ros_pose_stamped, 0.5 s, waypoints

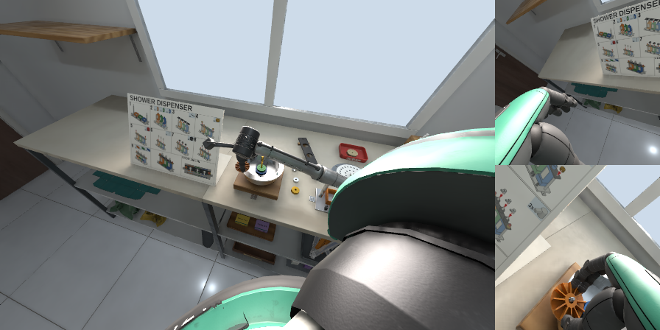R 453 -265 105, 3 -2 -100, 82 -57 3, 38, tips 15 20 124, 23 72 125, 7 73 126, -9 40 58, -21 40 53. L 380 196 391, 0 0 -100, -100 0 0, 96, tips 15 12 123, 21 -106 124, 4 -106 125, -13 -107 122, -28 -104 102. Base. Head -32 45. Camera 82 -43 554, 58 -37 -72, -53 -85 2
right_pose: {position: {x: 0.4534, y: -0.2646, z: 0.1052}, orientation: {x: 0.887, y: 0.462, z: 0.007, w: 0.014}}
right_gripper: {position: 0.0380}
right_thumb: {thumb_x: 0.0151, thumb_y: 0.0198, thumb_z: 0.1242}
right_index: {index_x: 0.0234, index_y: 0.0720, index_z: 0.1251}
right_middle: {middle_x: 0.0068, middle_y: 0.0735, middle_z: 0.1256}
right_ring: {ring_x: -0.0095, ring_y: 0.0403, ring_z: 0.0584}
right_little: {little_x: -0.0211, little_y: 0.0398, little_z: 0.0528}
left_pose: {position: {x: 0.3804, y: 0.1962, z: 0.3911}, orientation: {x: -0.707, y: 0.707, z: 0.000, w: 0.000}}
left_gripper: {position: 0.0960}
left_thumb: {thumb_x: 0.0151, thumb_y: 0.0120, thumb_z: 0.1231}
left_index: {index_x: 0.0211, index_y: -0.1057, index_z: 0.1242}
left_middle: {middle_x: 0.0040, middle_y: -0.1062, middle_z: 0.1253}
left_ring: {ring_x: -0.0125, ring_y: -0.1069, ring_z: 0.1216}
left_little: {little_x: -0.0281, little_y: -0.1044, little_z: 0.1022}
base: {forward: 0.0000, left: 0.0000, turn_left: 0.000}
head: {pan: -0.557, tilt: 0.785}

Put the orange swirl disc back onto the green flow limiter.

right_pose: {position: {x: 0.4457, y: -0.2887, z: 0.1515}, orientation: {x: 0.893, y: 0.450, z: 0.007, w: 0.014}}
right_gripper: {position: 0.0228}
right_thumb: {thumb_x: 0.0154, thumb_y: 0.0290, thumb_z: 0.1229}
right_index: {index_x: 0.0233, index_y: 0.0666, index_z: 0.1239}
right_middle: {middle_x: 0.0065, middle_y: 0.0666, middle_z: 0.1236}
right_ring: {ring_x: -0.0104, ring_y: 0.0420, ring_z: 0.0565}
right_little: {little_x: -0.0210, little_y: 0.0406, little_z: 0.0515}
left_pose: {position: {x: 0.3804, y: 0.1963, z: 0.3911}, orientation: {x: -0.707, y: 0.707, z: 0.000, w: 0.000}}
